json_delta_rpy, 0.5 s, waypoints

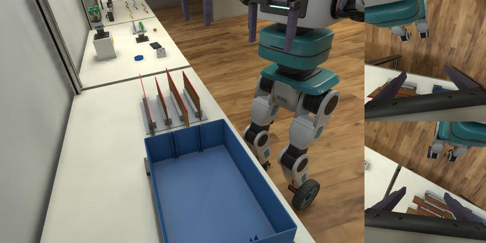R 384 -216 289, 0 0 -100, 0 100 0, 128. L 353 122 260, 0 0 -100, 0 100 0, 128. Base. Camera 991 627 559, -39 -70 -59, -82 56 -12

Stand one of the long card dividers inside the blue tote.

{"base": {"forward": 16.4, "left": -0.5, "turn_left": -2.9}}
